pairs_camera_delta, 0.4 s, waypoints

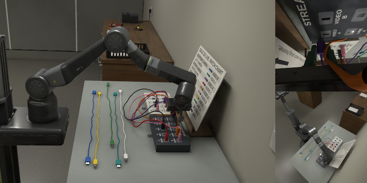R 183 101 1630, -10 42 90, -99 -2 -10, 20. Base. Camera 1664, 6 -92 -39

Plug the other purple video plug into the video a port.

position x=-11 y=+0 z=-16 grip=-20 | base forward=+0 left=+0 turn_left=+0.0
